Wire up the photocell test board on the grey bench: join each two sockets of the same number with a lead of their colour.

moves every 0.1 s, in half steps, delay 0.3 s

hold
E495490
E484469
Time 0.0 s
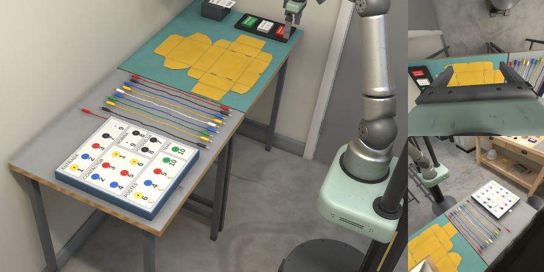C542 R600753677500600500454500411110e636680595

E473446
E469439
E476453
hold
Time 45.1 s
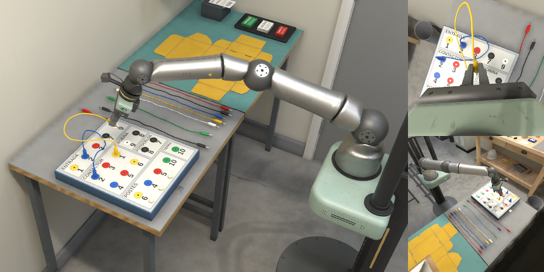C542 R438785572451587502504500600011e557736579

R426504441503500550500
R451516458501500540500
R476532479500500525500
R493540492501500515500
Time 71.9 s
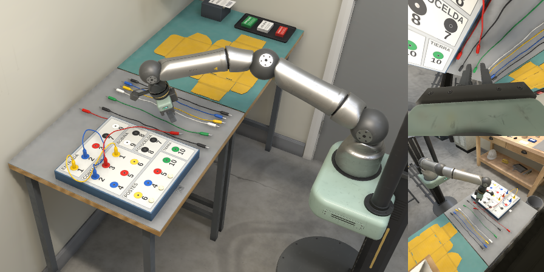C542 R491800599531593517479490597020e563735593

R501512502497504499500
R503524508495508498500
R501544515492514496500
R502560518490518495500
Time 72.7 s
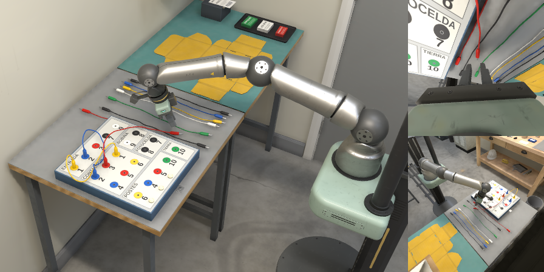C542 R492809602536593508489496599020e561744593

R503524501
R503514501
R503506501
hold
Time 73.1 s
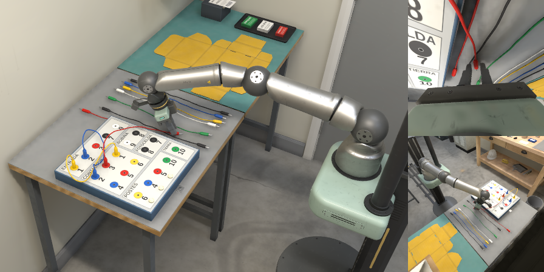C542 R493820604538593501497500600020e559753594

R500502500
R500502500500500500480
hold
hold
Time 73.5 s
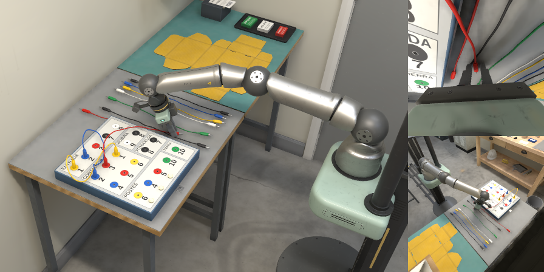C542 R493822604538593501496500600020e560753594

hold
hold
hold
R496488499501500502500
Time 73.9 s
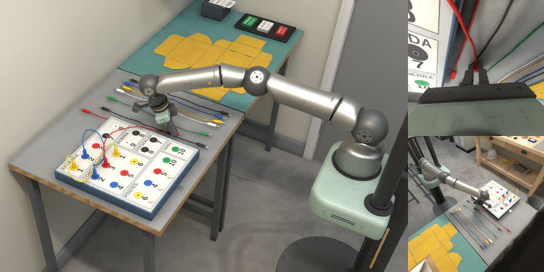C542 R493822604538593501496500600011e560753594

R490472497499500504500
R477446489500500511500
R464426483500498517500
R447416474498494524500
R429418467498494530500
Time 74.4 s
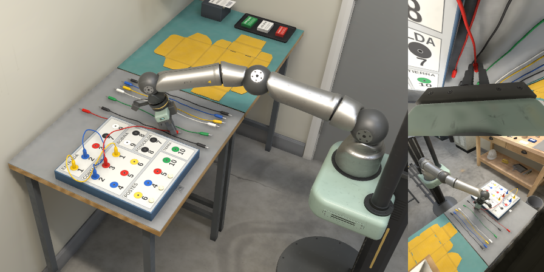C542 R492819604536593501496500600011e560751594

R419420461498494537500
R413422458497492541500
R405434459495492546500
R394452456493492553500
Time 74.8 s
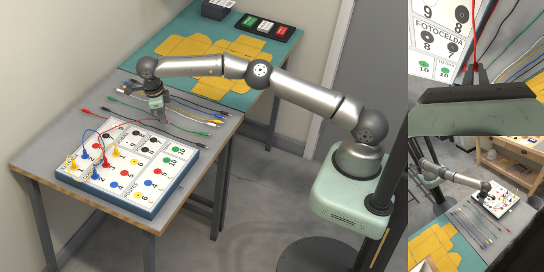C542 R481802599520598501493500600011e559743590

R383470456493492564500
R374478453489494572500
R373482451487494572500
R380488453486494570500
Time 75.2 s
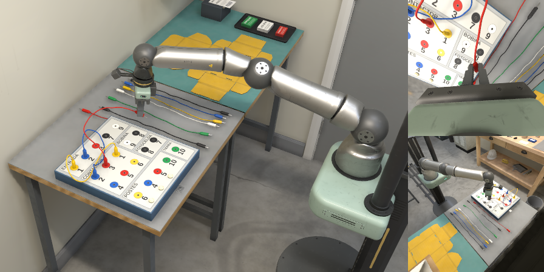C542 R460788589485599498487500599011e559738585

R407508465488494562500
R439532477492496549500
R473558488493498534500
R494576496495498523500
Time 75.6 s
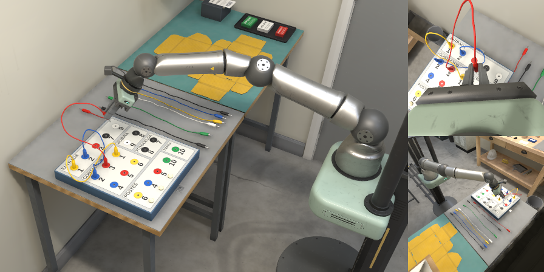C542 R433783579438578489482500598011e560740589

R503574501496500514500
R504562499497500510500
R504546501
R503534501
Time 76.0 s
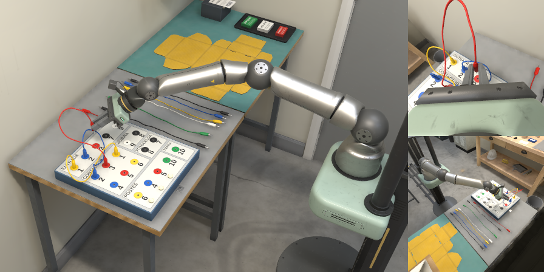C542 R425794576419557484480500598011e561747595

R500526500
R500524500
R500516500
R500510500
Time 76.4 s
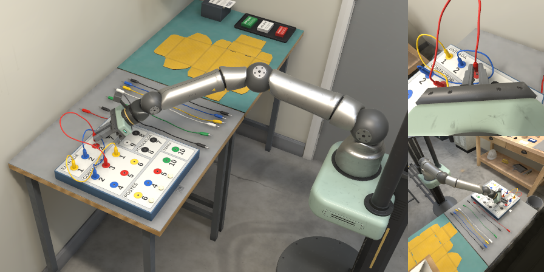C542 R425805576417553483480500598011e561752597

R500510500
hold
hold
R502520499501500496500
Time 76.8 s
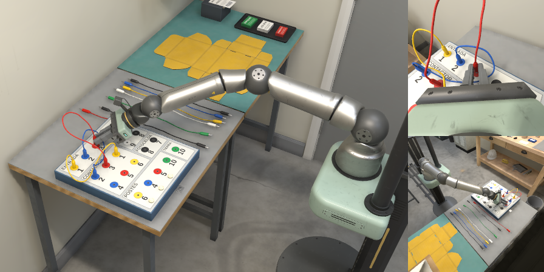C542 R425807576417553483480500598011e561753597

R504530499500500494500
R504536499
R504540499
R504540499
hold
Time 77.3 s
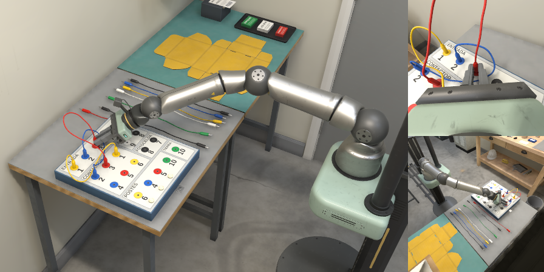C542 R425809576417553483480500598011e561754597

hold
hold
R502514499502500495500
R500500500501500497500
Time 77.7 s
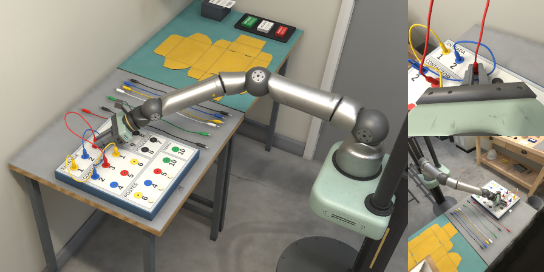C542 R426810576416552483480500598011e561755597

R500496500
hold
hold
R500496500501500502510
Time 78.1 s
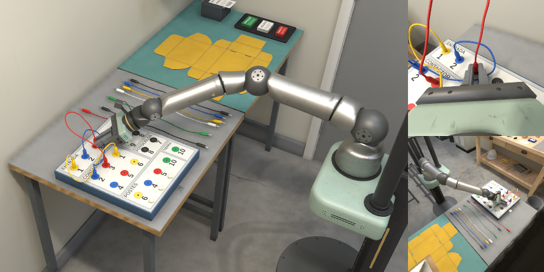C542 R426810576417553483480500598011e561755597

hold
hold
hold
R503498501
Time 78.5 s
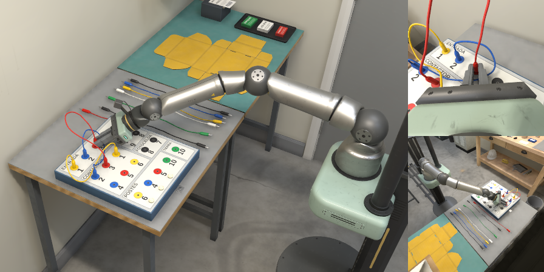C542 R425810576417553483480500598021e561754597

R511492502
R525482506
R541468509499500498500
R555452511501500496500
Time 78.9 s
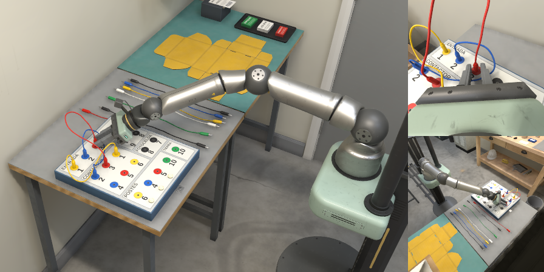C542 R426809576417553483480500598021e561754597

R562438514502504493500
R568434514501508485500
R571440516504510475500
R577460520504516463500
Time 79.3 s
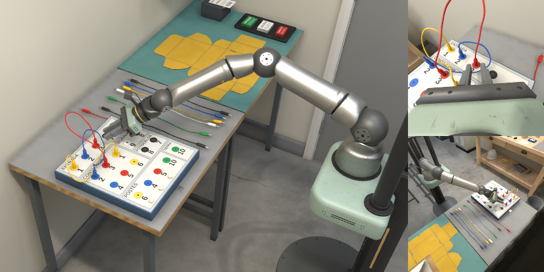C542 R434803578417554484481500598021e566739601

R583484520503524448500
R590498522501528436500
R596504520499530430500
R601504518495532430500
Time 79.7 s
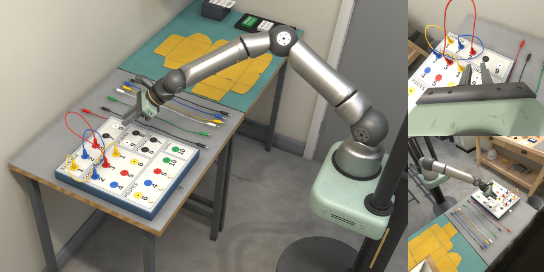C542 R452790583430571494492501600021e576719602

R605502514490532427500
R605506514485532427500
R601518511481532428500
R589534507480528437500
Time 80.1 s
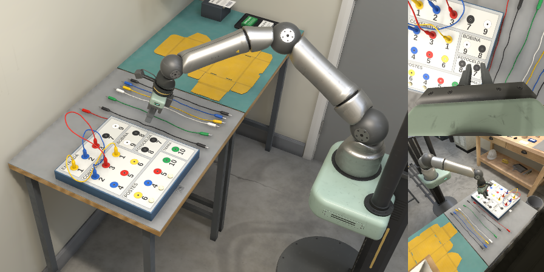C542 R473790587473596504516501599021e577714599

R572552500483522451500
R549554496487514469500
R526540495492508484500
R511522496497504492500
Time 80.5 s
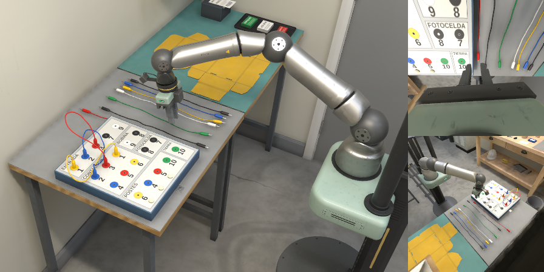C542 R494796590520598491538500592021e572722598

R503510497
R501504497
hold
hold
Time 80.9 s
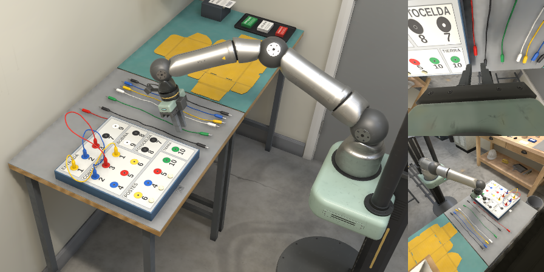C542 R499803589531594485544500590021e570728600

hold
R509518497481502500487
R521538495464504500479e517542555
R522550497468504499500e519560561
R513550494477502500500e511560545
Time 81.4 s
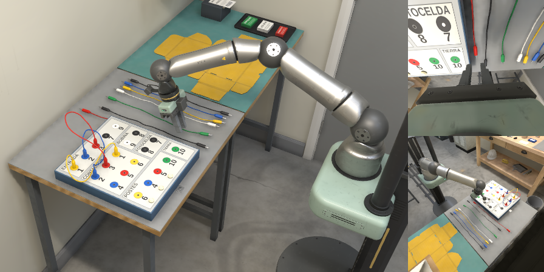C542 R499803589531594485544500590021e570729600

R504542494487500500500e503544522
R501534497
R499526496
R499524496
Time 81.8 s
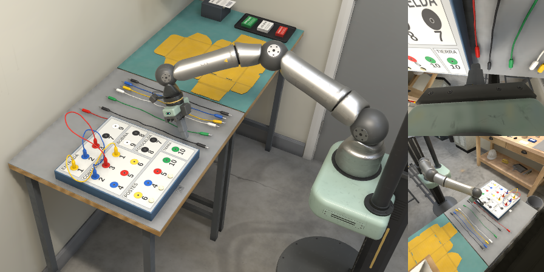C542 R503813587530588464545519587000e573739611

R499516498
R499506498
R502506506
R506508511
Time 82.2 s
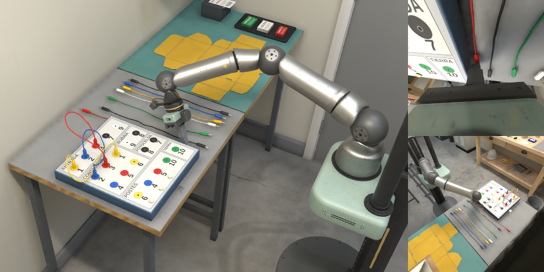C542 R503819587530588463545521587000e572744612

R507508514
R507508514
R508508516
R510508516
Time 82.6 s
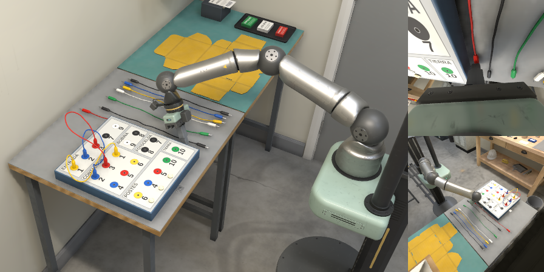C542 R503820588530588463545521587000e573744612

R509508514
R509506514
R506496511
R504486505502500499510
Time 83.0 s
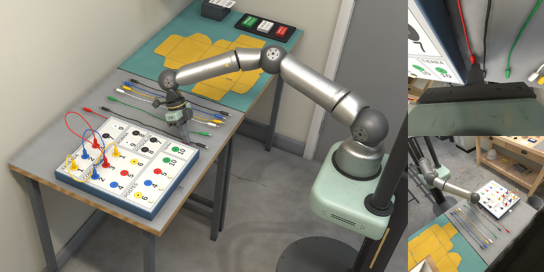C542 R505820591530588463545521587000e574744614

R499474503504500501508
R494470502508500504504
R489462500508500506500
R487456500511498507506
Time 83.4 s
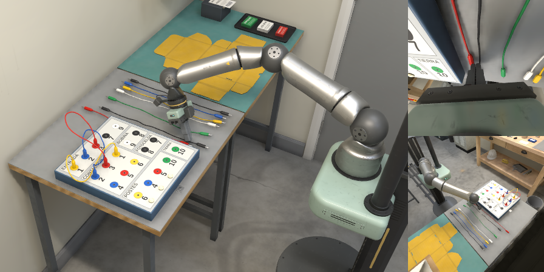C542 R506819593530588463545521587010e576743615

R487462500510498505500
R491472499508500504500
R496484499505500502500
R498492501
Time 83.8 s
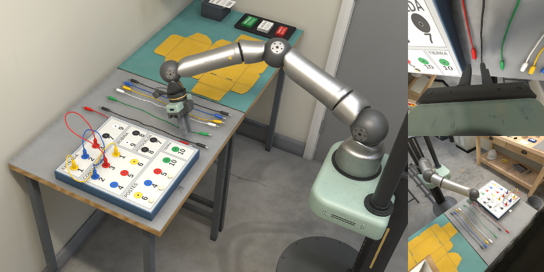C542 R504811593527591469544517588020e576736613

hold
R500500500
hold
hold
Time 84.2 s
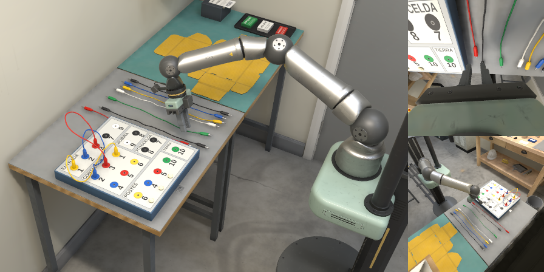C542 R503807593525593473544514589020e576733612

R499506498501500496500
R497512499500500489500
R495522498500498481500
R495528498500498475500
R492530496502498474500
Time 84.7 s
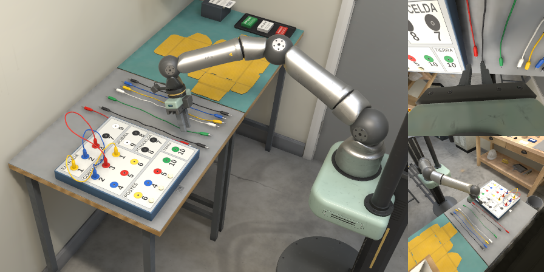C542 R503807593526593473544514589020e576734611

R494526496500498477500
R498526494501498478500
R501528496501498485500
R505530496501500491500
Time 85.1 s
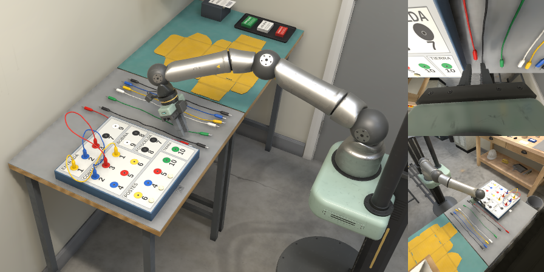C542 R501812593542587473544506589020e566745603

R508530497
R505524496499500498500
R503514497
R502506499
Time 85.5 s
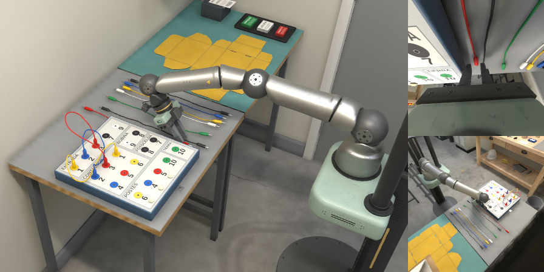C542 R502818592552581474544500590020e559756594

hold
R502504499500500500480
hold
R500502500
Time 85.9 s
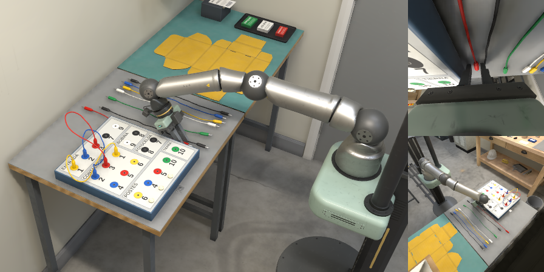C542 R502822591553581474544500590020e559757595

hold
hold
hold
R504490501
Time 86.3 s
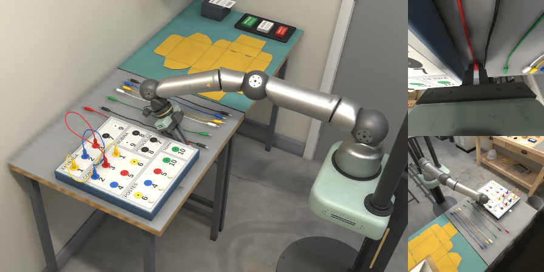C542 R502822591553581474544500590011e559757595

R510476499
R518452496501500502500
R525440493501500504500
R535438492503500508500
R543444489506500511500
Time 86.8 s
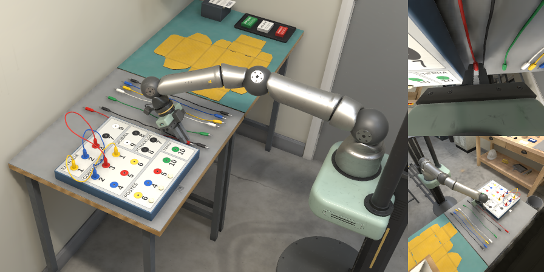C542 R504818591553581474544500590011e561754597

R552442486507500514500
R561440485508500516500
R569434485509498520500
R574428483510498522500
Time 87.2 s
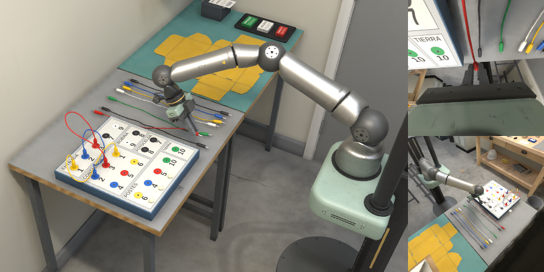C542 R512805588547585477544500590011e571737606

R580422481510498522500
R580422481510498522500
R580420481510498524500
R578420479509498525500e624406461
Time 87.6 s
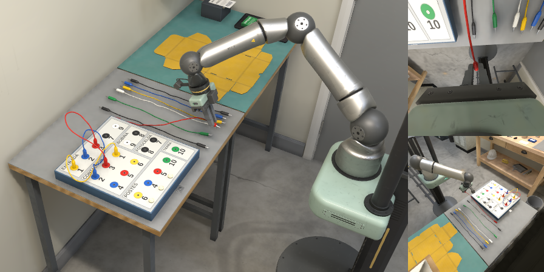C542 R528790585533593485543500590011e590712612

R574424481507498521500e620428469
R568430483508498518500e613452478
R561438485508500518500e602476494
R552446486507500514500e589490501
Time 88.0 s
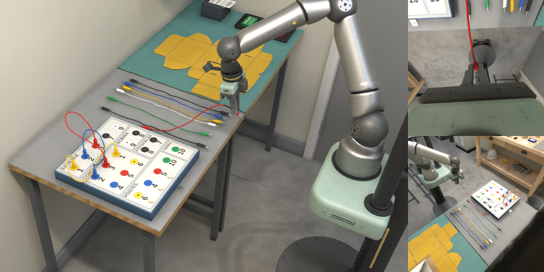C542 R545773580515599493542500591011e617689606

R538454489505498513500e571492497
R521464486505498513500
R486482484504498511500
R450498479503498509500
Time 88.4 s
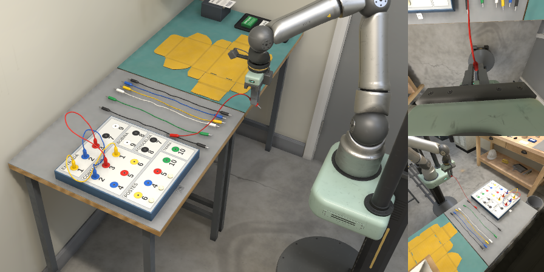C542 R558761577503600499541500591011e639682603

R429510478503498509500
R425516479503498509500
R423518480503498509500
R421518479503498509500
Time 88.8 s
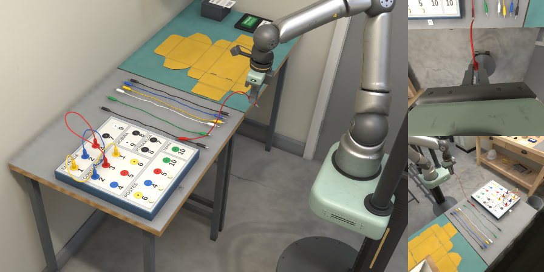C542 R553758573495600502540500592011e642680600

R414520477503498509500
R402524475503498509500
R393526472504498511500
R388526469506498513500
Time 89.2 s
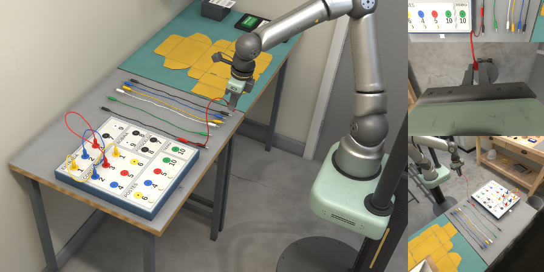C542 R536762568488599505538500592011e627680596

R383528469505498513500
R381528469505498513500
R384528471505498513500
R383528469505496513500
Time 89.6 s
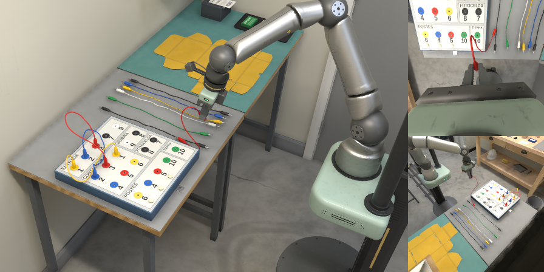C542 R512767562481598508537500593011e606686594

R383528469505496513500
R383528469505498513500
R383528469505498513500
R385528472505498513500
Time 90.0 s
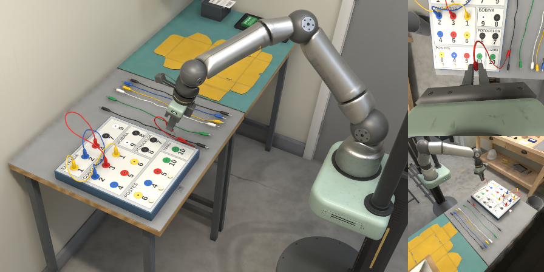C542 R487773555472596510535500594011e585698589

R395530473505498513500
R411532476506498517500
R442538486508498523500
R472544493511500530500
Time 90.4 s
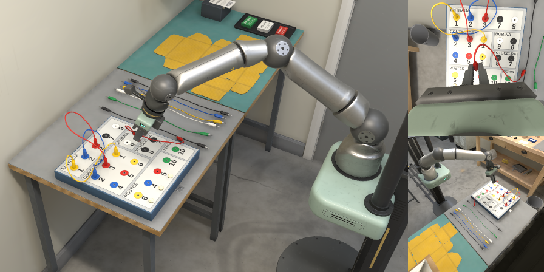C542 R462779549464592513533500594011e568713578

R495548498511500537500
R505552496511498538500
R510550499512500534500
R511546496511500530500
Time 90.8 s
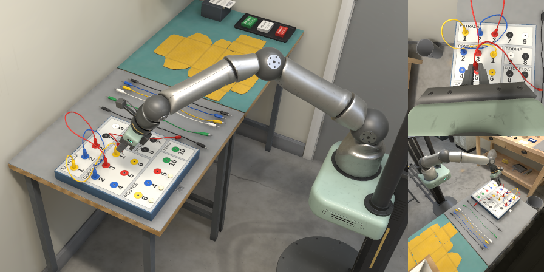C542 R451788545447583519533499595011e562720571

R508538497507500525500
R506534500505500520500
R504532499504500511500
R500528500
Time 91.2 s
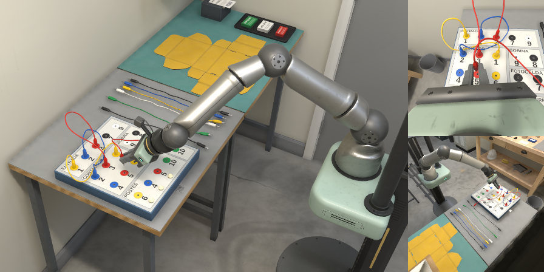C542 R453799545428565524532500595011e564714567

R498524501
R500522500
R500516500
R500510500
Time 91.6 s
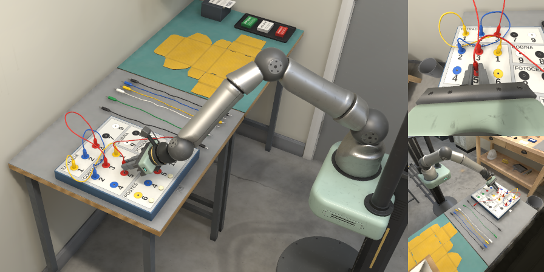C542 R453805545424559525532500595011e562717565

R500506500500500500500
hold
R500506500
hold
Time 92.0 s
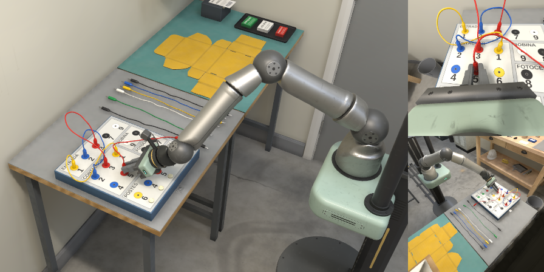C542 R453808545423559526532500595011e561719565

hold
R502516499499500496500
R504526499498500494500
R506532498
R506532498
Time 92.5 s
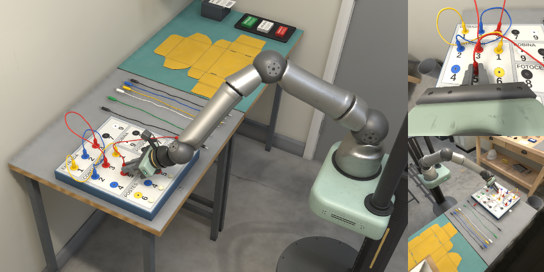C542 R453808545423559526532500595011e561719565

R506534498
hold
hold
R502510499498500494500
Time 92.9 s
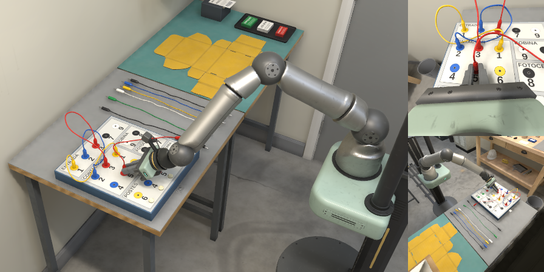C542 R454810545423558526532500595011e561720565

R500500500499500498500
R500498500
R500496500
hold
